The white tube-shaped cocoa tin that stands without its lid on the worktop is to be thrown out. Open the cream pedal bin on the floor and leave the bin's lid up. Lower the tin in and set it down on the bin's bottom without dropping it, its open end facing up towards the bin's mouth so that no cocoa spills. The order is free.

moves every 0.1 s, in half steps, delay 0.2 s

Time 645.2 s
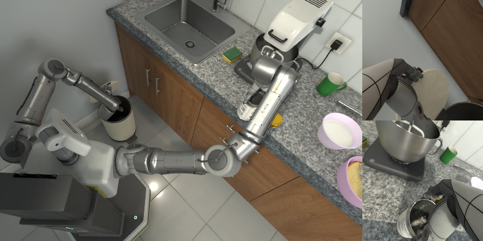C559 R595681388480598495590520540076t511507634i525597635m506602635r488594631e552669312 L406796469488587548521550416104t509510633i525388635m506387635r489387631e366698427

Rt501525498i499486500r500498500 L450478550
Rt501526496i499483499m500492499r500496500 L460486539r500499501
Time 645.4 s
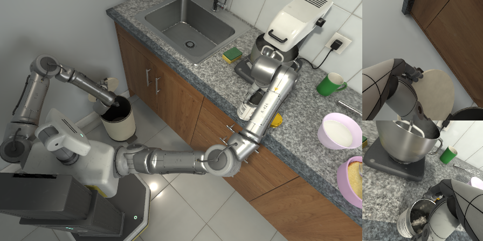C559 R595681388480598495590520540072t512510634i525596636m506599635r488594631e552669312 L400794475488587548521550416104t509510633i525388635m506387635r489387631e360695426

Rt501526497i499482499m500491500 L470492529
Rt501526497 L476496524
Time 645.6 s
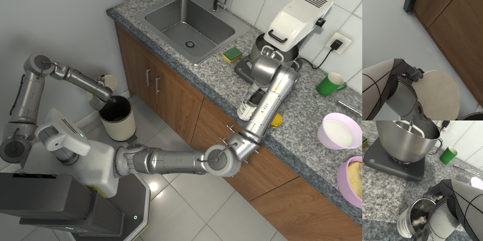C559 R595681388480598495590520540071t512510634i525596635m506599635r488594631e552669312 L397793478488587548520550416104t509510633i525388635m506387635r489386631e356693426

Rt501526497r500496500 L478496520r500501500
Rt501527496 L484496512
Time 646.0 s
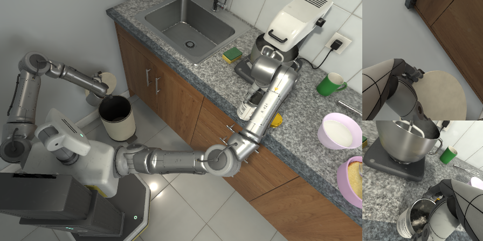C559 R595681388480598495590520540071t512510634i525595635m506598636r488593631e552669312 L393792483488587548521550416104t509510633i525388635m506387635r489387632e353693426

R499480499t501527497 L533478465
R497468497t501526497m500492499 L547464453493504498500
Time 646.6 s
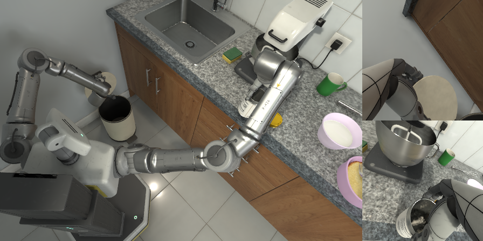C559 R595674388480598495589521540071t512510634i526595635m507599636r488593631e551666316 L405781472492592537515538409104t509510633i525388635m506387635r489387632e355683422

R497492497t501526497 L528442489465518494500
Rt501526497r501497500 L528444489466518495500
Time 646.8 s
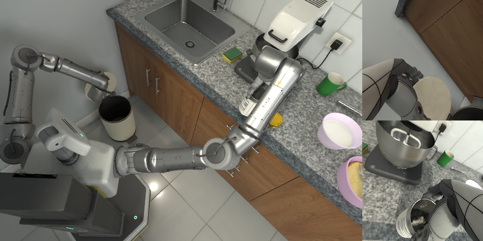C559 R595673389480598495589521540071t512510634i526595635m507599636r488593631e551665317 L408777470494596528512529405104t509510633i525388635m506387635r489387632e349678420

Rt501526497 L526448490469516495500
Rt501526497 L520460493475512496500
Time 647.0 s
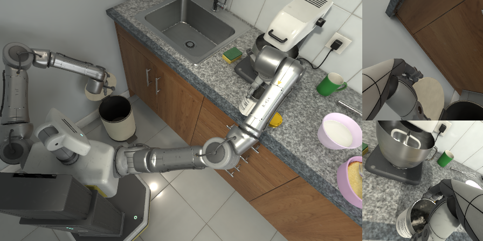C559 R595673388480598495589521540071t512510634i526595635m507599636r488593631e550665317 L411771469497599517506517402104t509510633i525388635m506387635r489387632e346674418

Rt501526497 L513472496483508496500
Rt501526497 L506486497492504497500
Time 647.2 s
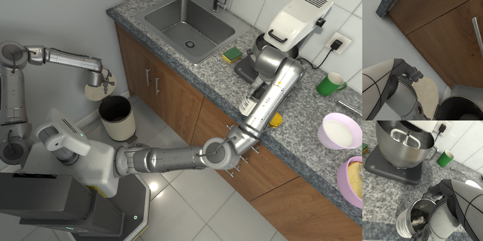C559 R595673388480598495589521540071t512510634i526595635m507599636r489593631e550665317 L414767467499600507502507400104t509510633i525388635m506387635r489387632e343672416

Rt501526497
Rt501526497
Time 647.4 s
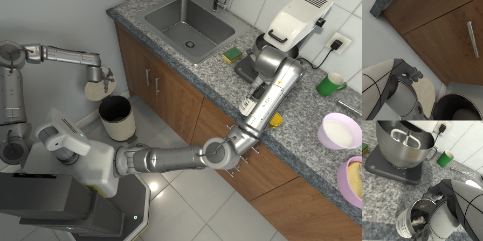C559 R595673389480598495589521540071t512510634i526595635m507599636r489593631e550665317 L415765467500600504500504400104t509510633i525388635m506387635r489387632e342672416

Rt501526497
R496496496t501526497 L496496498
R485492486500496500500t501526497 L488490495499498499500
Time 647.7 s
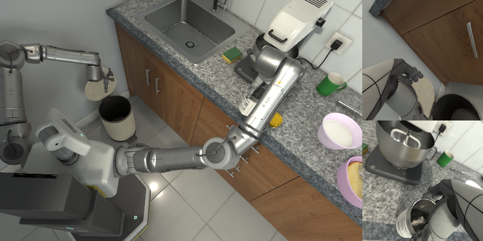C559 R595673388480598495589521540071t512510634i526595635m507599636r489593631e551665317 L415765467500600503500503400104t509510633i525388635m506387635r489387632e342672416

R470486476500492500500t501526497i498483499 L478480490496498498500
R446478460501486499500t501526497 L461462484493496498500
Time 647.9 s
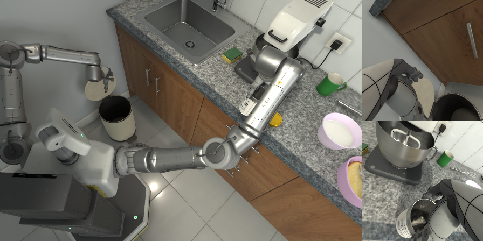C559 R595673388480598495589521540071t512510634i526595635m507599636r489593631e550666316 L414765467500600503500503400104t509510633i525388635m506387635r489387632e341672416

R426476448501480499500t501526497 L446448479490492501500
R414476440501476499500t501526497 L435438475487492501500
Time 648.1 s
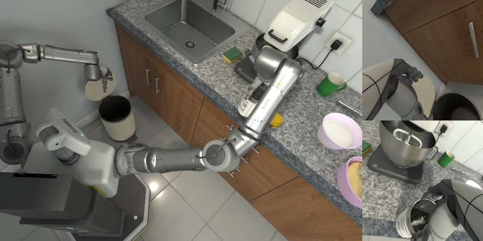C559 R590671384481598494587520545071t512510634i525595635m507599636r489593631e550666311 L410761465501600501502501400104t509510633i525388635m506387635r489387632e336670414

R408482440500474500500t501526497 L429434475486492499500
R399502453500470500500t501526497 L426434475485490498500
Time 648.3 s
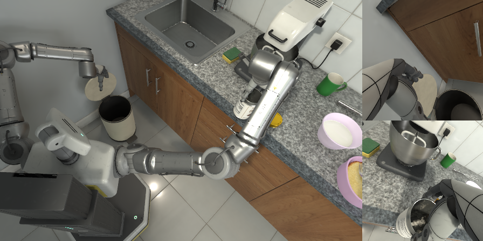C559 R581669378482598493583519552071t512510634i525595635m507599636r489593631e548667303 L404755463501600496505496400104t509510633i525388635m506387635r489387632e330667410

R398524470500466500500t501526497 L428432473485490498500e437480454
R408550493500466500500t501526497 L428432473484490501500e442480453
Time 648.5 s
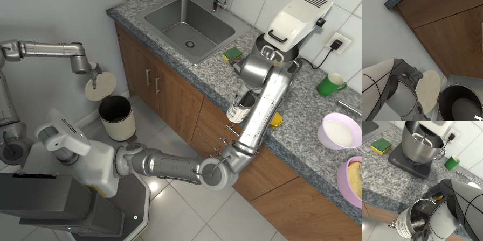C559 R573668373483598492579518559071t512510634i525595635m507599636r489593631e547669296 L398750460501600493507493401104t509510633i525388635m506387635r489387632e322665405

R417568512499470501500t501526497 L428432473484492501500e445486453
R422576524499472501500t501526497 L433438476486492499500
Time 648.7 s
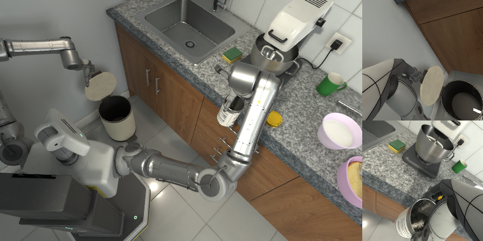C559 R561674371486598490569517570071t512510634i525595635m507599636r489593631e547673291 L388740457503599486512486402104t509510633i525388635m506387635r489387632e315663400

R425576527500472503500t501526497 L439444480487492498500
R425578527500472503500t501526497 L454456482490494501500
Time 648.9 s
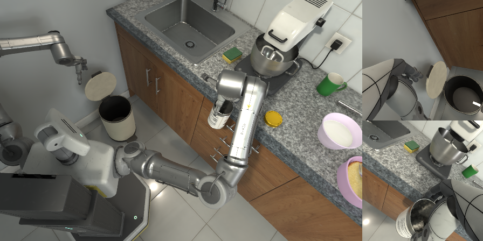C559 R555681373486598488564518575071t512510634i525595635m507599636r489593631e549677290 L383735454503598482514482403104t509510633i525388635m506387635r489387632e309662395

R423576528501472501500t500526497e523534511 L470472487493496501500
R420572531501474501500t500526497e531534526 L485486495
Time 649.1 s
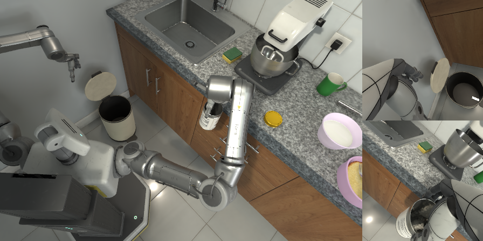C559 R547689376487598487555518581071t512510634i525595635m507599636r489593631e550680289 L377730452505598478517478404104t509510633i525388635m506387635r489387632e305662391

R415566533501476501500t500526497e528522534
R410558535499478501500t500526497
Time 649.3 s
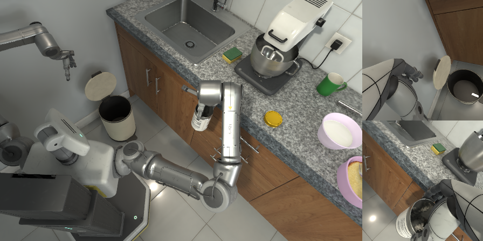C559 R539698379489598486547518586071t512510634i525595635m507599636r489593631e553684291 L374728451505597477518476405104t509510633i525388635m506387635r489387632e304661390

R405550534499482501500t500527497 L497500497
R402542537501484501500t500527497
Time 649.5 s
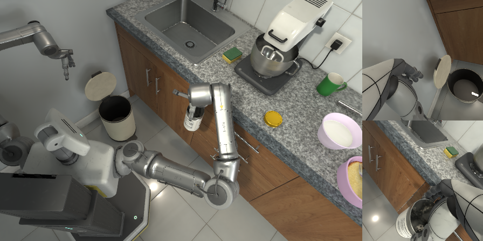C559 R530705383490598484539518590071t512510634i525595635m507598636r489593631e555685295 L374727451505597476518476405104t509510633i525388635m506387635r489387632e304661390

R399536537501486501500t500527497
R396526539501490501500t500526496
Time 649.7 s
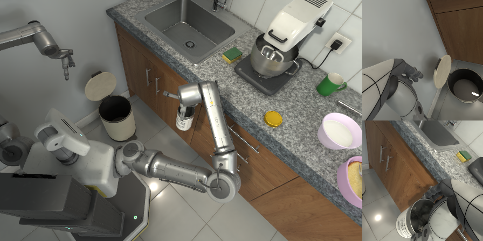C559 R520711387491598483534519592071t512510634i525595635m507599636r489593631e558684302 L374727451504597476518476405104t509510633i525388635m506387635r489387632e304661390

R394518541501492501500t500526496
R393508539t500526497
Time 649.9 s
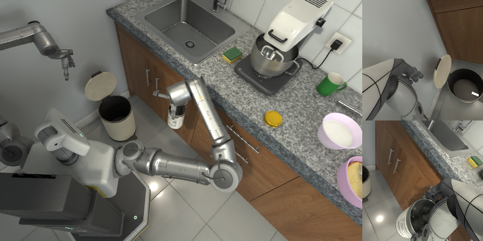C559 R509715391492598483529519594071t512510634i525595635m507599636r489593631e561684316 L374727451504597476518476405104t509510633i525388635m506387635r489387632e304661390

R392502538t500526497e493522721
R392496538t500526497
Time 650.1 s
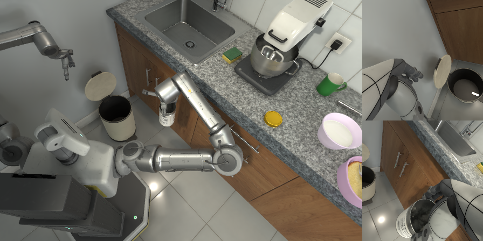C559 R498717395492598483527518595071t512510634i525595635m507599636r489593631e564686337 L374727451504597476518476405104t509510633i525388635m506387635r489387632e304661390

R392494538500498500500t500526497e439490681
R393498539t500526497e427466638
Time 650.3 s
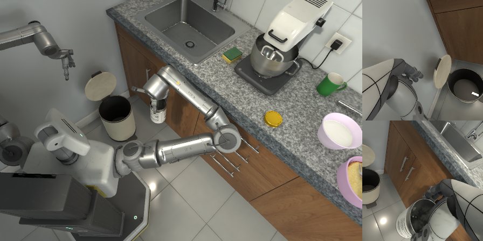C559 R487717400492598483527518595071t512510634i525595635m507599636r489593631e560687360 L374728451504597476518476405104t509510633i525388635m506387635r489387632e304661390

R394502541t500526497e420458612
R397508544t500526497e418462597
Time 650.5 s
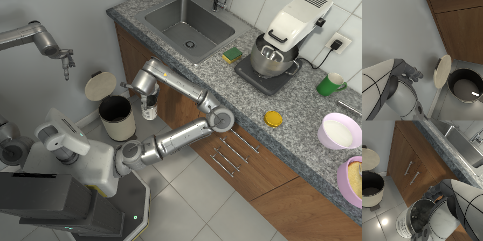C559 R473717405492598483526519595071t512510634i525595635m507599636r489593631e552684375 L374728451504597476518476405104t509510633i525388635m506387635r489387632e304661390

R400516550t500526497e416468586
R406524554t500526497e418486582
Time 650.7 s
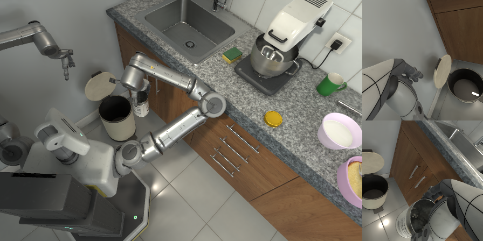C559 R461718410493598483526519595071t512510634i525595635m507599636r489593631e543679386 L374727451504597476518476405104t509510633i525388635m506387635r489387632e304661390

R410532556t500526497e419502578
R417542558t500526497
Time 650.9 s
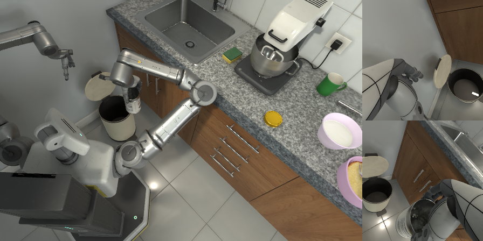C559 R454720414493598483526519595071t512510634i525595635m507598636r489593631e534677395 L374728451504597476518476405104t509510633i525388635m506387635r489387632e304661390

R423548561t500526497
R431556564t500526497
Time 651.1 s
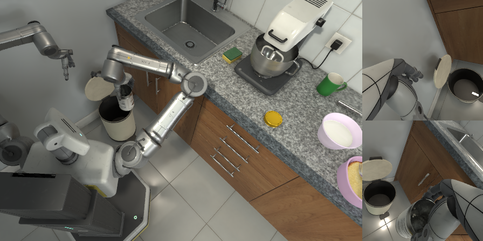C559 R444724420493598483526519595071t512510634i525595635m507598636r489593631e525678403 L374728451504597476518476405104t509510633i525388635m506387635r489387632e304661390

R440564565t500526497
R448570565t500526497
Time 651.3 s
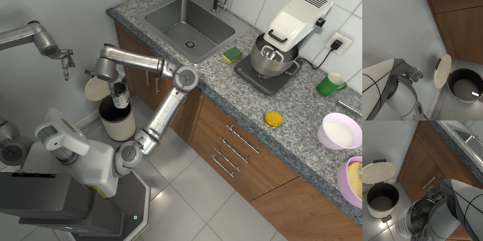C559 R434731429493598483526519595071t512510634i525595635m507598636r489593631e517681410 L374728451505597476518476405104t509510633i525388635m506387635r489387632e304661390

R455576567t500526497
R464580567t500526497
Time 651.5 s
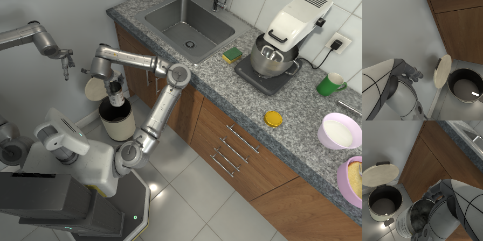C559 R428739436493598482526519595071t512510634i525595635m507599636r489593631e511685415 L374728451505597476518476405104t509510633i525388635m506387635r489387632e304661390

R471584566t500526497
R475584565t500526497
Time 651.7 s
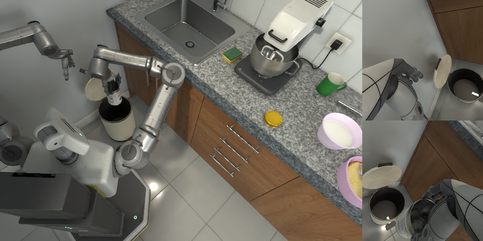C559 R423747443493598482526519595071t512510634i525595635m507598636r489593631e507691419 L374728451505597476518476405104t509510633i525388635m506387635r489387632e304661390

R478584565t500526497
R478586565t500526497
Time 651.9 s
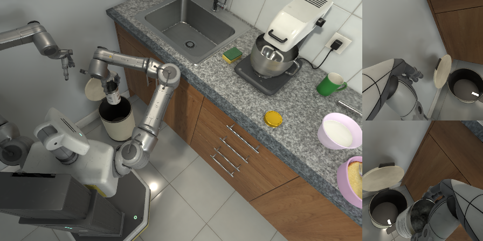C559 R421754448493598482526519595071t512510634i525595635m507598636r489593631e503697422 L374728451505597476518476405104t509510633i525388635m506387635r489387632e304661390

R479588564t500526497
R479588567t500526497
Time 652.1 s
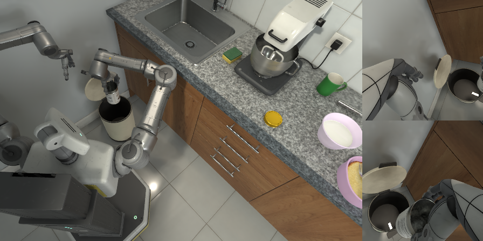C559 R417766457493598482526519595071t512510634i525595635m507599635r489593631e499702424 L374728451505597476518476405104t509510633i525388635m506387635r489387632e304661390

R481586565t500526497
R480586561t500526497
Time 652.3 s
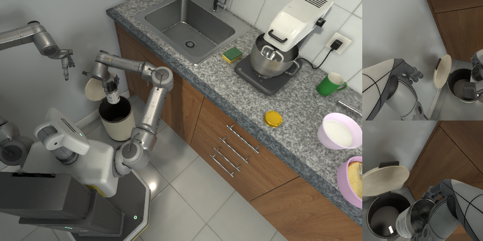C559 R414776464493598482526519595071t512510634i525595635m507598636r489593631e495709426 L374728451505597476518476405104t509510633i525388635m506387635r489387632e304661390

R483588556t500526497
R483590547t500526497
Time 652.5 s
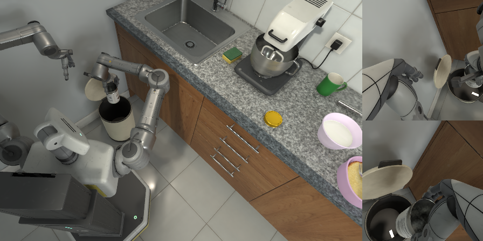C559 R412783469493598482526519595071t512510634i525595635m507599635r489593631e490715427 L374728451505597476518476405104t509510633i525388635m506387635r489387632e304661390

R487590536t500526497
R489586526t500526497
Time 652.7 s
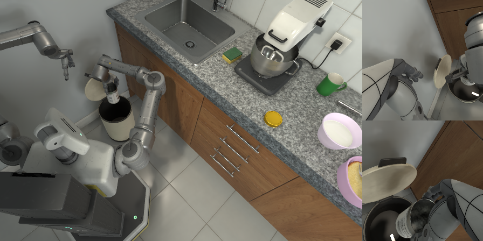C559 R409792475493598482526519595071t512510634i525595635m507599635r489593631e485721428 L374728451505597476518476405104t509510633i525388635m506387635r489387632e304661390

R492580521t500526497
R495564515t500526497
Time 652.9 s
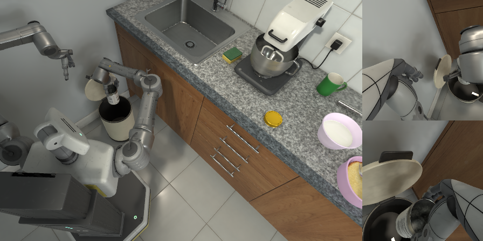C559 R407802478492598482526519595071t512510634i525595635m507598635r489593631e481727428 L374728451505597476518476405104t509510633i525388635m506387635r489387632e304661390

R498544510t500526497
R503520506t500526497
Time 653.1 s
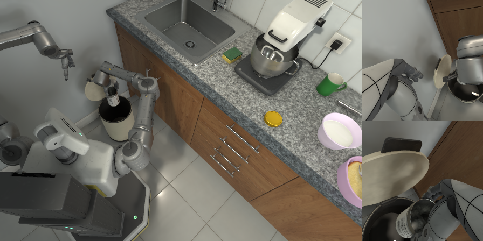C559 R406811480492598482526519595071t512510634i525595635m507599635r489593631e478731428 L374728451505597476518476405104t509510633i525388635m506387635r489387632e304661390

Rt500526497
R504498499t500526497
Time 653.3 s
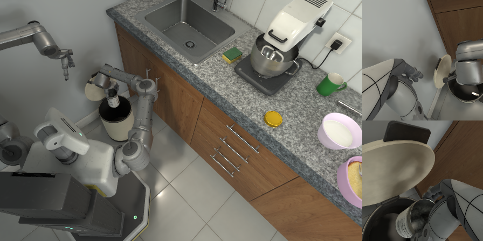C559 R405815481492598483526519595071t512510634i525595635m507598636r489593631e477733428 L374728451505597476518476405104t509510633i525388635m506387635r489387632e304661390

Rt500526497r501496500
Rt500526497
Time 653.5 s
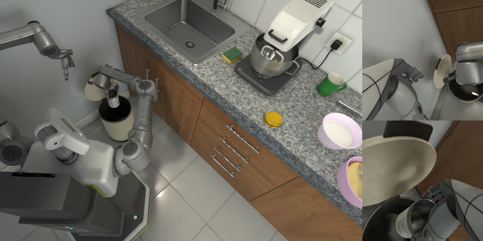C559 R405815481492598483526518595071t512510634i525595635m507598635r489593631e478733428 L374728451505597476518476405104t509510633i525388635m506387635r489387632e304661390

Rt500527497
R504496499t500527497 L503498497
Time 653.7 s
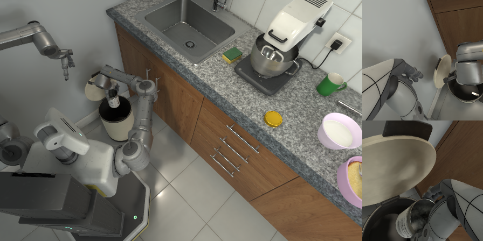C559 R405815481492598483526518595071t512510634i525595635m507598635r489593632e478733428 L374728451505597476518476405104t509510633i525388635m506387635r489387632e304661390

R506496500t500527497 L504496496
Rt500526497
Rt500527496
